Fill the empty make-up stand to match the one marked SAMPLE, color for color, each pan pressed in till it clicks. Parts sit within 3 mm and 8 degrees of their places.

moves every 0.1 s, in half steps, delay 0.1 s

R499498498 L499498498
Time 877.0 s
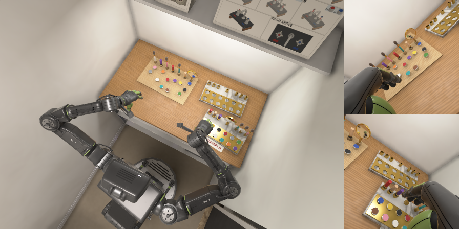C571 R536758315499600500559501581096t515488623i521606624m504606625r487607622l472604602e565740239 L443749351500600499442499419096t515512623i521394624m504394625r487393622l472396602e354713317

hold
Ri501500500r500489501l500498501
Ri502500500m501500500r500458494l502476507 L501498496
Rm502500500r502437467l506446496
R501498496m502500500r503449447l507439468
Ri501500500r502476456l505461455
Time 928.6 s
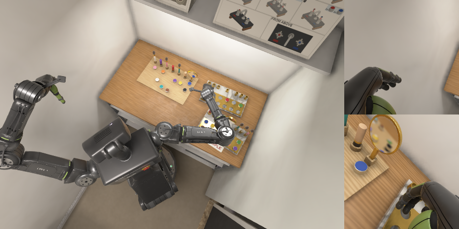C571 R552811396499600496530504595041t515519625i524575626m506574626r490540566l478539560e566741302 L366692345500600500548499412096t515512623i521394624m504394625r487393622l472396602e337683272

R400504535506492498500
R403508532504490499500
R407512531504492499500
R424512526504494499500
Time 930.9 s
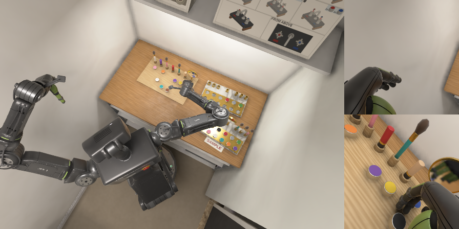C571 R521819408500600500522500598041t515518625i524575626m506574626r490540566l478539560e563744329 L366692345500600499548499412096t515512623i521394624m504394625r487393622l472396602e337683272

Rt500506500i500493500m500493500
Rt500512500i500487500m500488500
Rt500509500i500491500m500492500
Rt500506499i499497499m500497499r500500499l501500499
Rt501509498i499498499m500497498r500500497l501501498
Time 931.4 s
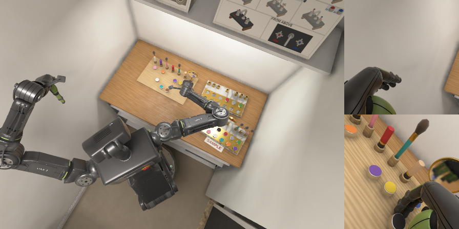C571 R521819408500600500522500598025t515526625i524565626m506566626r490540566l478539560e563744329 L366692345500600499548499412096t515512623i521394624m504394625r487393622l472396602e337683272

Rt501511496i499496498m500495497l501500497
R499496498t501510497r500500497l501500497
R501484498t500511498i499494499m500493498r500500497l501500497
R511472495499502502500t500511498r500500497
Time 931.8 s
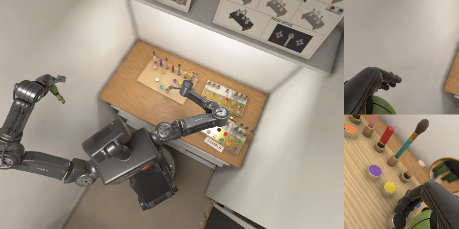C571 R521819408500600500522500598024t515527624i524565625m506566625r490540563l479539556e563744329 L366692345500600499548499412096t515512623i521394624m504394625r487393622l472396602e337683272

R540464487501504502500r500500497l500500498
R569462480500506500500r500500497l500500498
R590470474500508500500
R599478474500510500500t501509498i500496499m500494498r500501498l500501498e508500430
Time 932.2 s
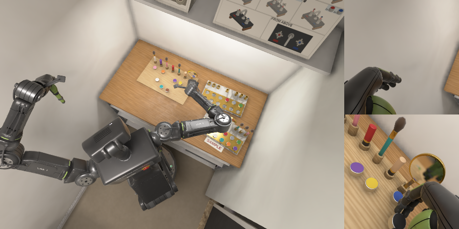C571 R532812405500600500525500597024t515527624i523565626m506566625r490539559l479539554e565743320 L366692345500600499548499412096t515512623i521394624m504394625r487393622l472396602e337683272

R602484473500512500500t500508498m500495498r500501498e505502433
R602486473500512500500e502494444
R603488475500510500500i499497499r500501499l500501499e500492452
R601490475499510498500t501509498i499496499e499490459
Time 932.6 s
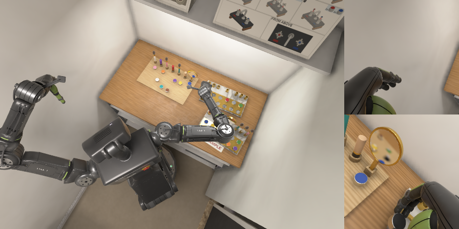C571 R555809399499600500533500594024t515527624i524565626m506566625r490540557l479540552e566743305 L366692345500600500548500412096t515512623i521394624m504394625r487393622l472396602e337683272

R601490475499510498500t501510498r499501499l500501499e499494463
R601494473500510500500t501511497m500494498r499501499
R595504475500510500500t501512497i500495499r499501499
R585516478502508499500r500502499
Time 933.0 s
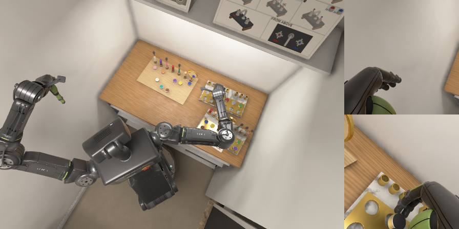C571 R577808394499600500540500592024t515527624i524565626m506566625r490541556l478541551e565741298 L366692345500600500548499412096t515512623i521394624m504394625r487393622l472396602e337683272

R556524485
R525522493499502498500
R504512499
R498504501
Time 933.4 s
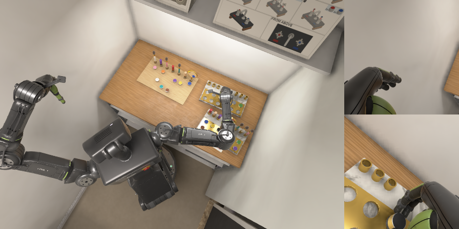C571 R587813391500600500543500590023t515527624i524565626m506566625r490543556l478541551e565741297 L366692345500600500548500412096t515512623i521394624m504394625r487393622l472396602e337683272

hold
hold
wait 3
R496496501
hold
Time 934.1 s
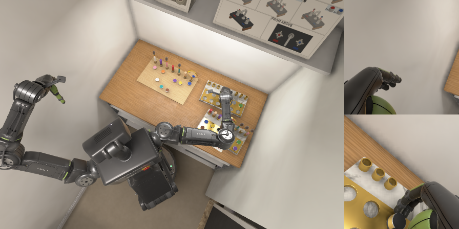C571 R587813391500600500543500590023t515527624i524565626m506566625r490543556l478541551e565742297 L366692345500600500548499412096t515512623i521394624m504394625r487393622l472396602e337683272

hold
hold
R499500498
R502502499
R502504499
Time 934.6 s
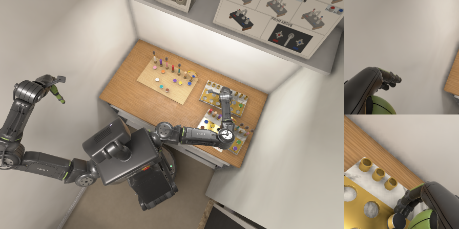C571 R587813391500600500543500590023t515527624i524565626m506566625r490543556l478541551e565742297 L366692345500600500548499412096t515512623i521394624m504394625r487393622l472396602e337683272

R500506500
R498506499
R498508499
R498506499
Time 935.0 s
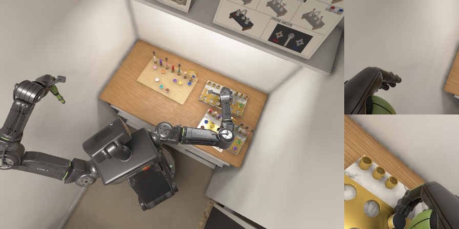C571 R588815391500600500543500590023t515527624i524565626m506566625r490543556l478541551e565742298 L366692345500600500548499412096t515512623i521394624m504394625r487393622l472396602e337683272

hold
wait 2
Rt501506499i499498499m500497499
Rt500499500i500499500m500499500
Rt500498500i500502500m500502500
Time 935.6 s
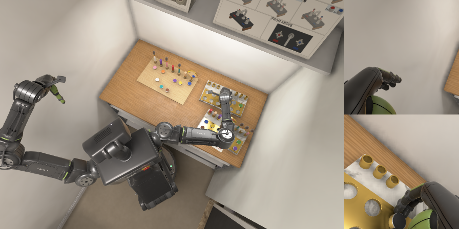C571 R588816391500600500543500590024t515527624i524565626m506566625r490543556l478541551e565742298 L366692345500600500548499412096t515512623i521394624m504394625r487393622l472396602e337683272

Rt500496500i500504500m500504500
Rt500492500i500511500m500509500r500499502l500499501
Rt500494500i500509500m500507500r500497503l501497503
Ri500505500r500499505l501498505
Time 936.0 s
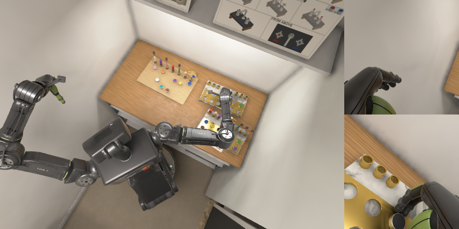C571 R588816391500600500543500590033t515523624i524570626m506571626r490543556l478541551e565742298 L366692345500600500548499412096t515512623i521394624m504394625r487393622l472396602e337683272

Rr500499503
Ri499499500r500501505
Rm500499500r500499505l500501503
R498490499501500502500
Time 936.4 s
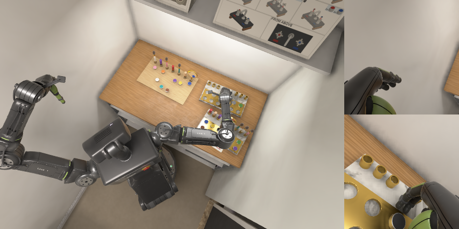C571 R588816391500600500543500590041t515519624i524575626m506575626r490541561l479539556e565742298 L366692345500600500548499412096t515512623i521394624m504394625r487393622l472396602e337683272

R497476497499500502500r500499503l500500502
R490472486492500502500l500500501e499490488
R482480470483500507500l500500501e499490490
R481494466484500508500l500500501e500492494
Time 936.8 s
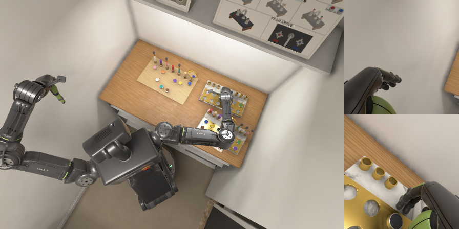C571 R587813390499600498543503590041t515519624i523574626m506574626r490540566l478539558e565741297 L366692345500600500548499412096t515512623i521394624m504394625r487393622l472396602e337683272

R486508479489500505500
R494518491
R498518499
R499520498m500502500
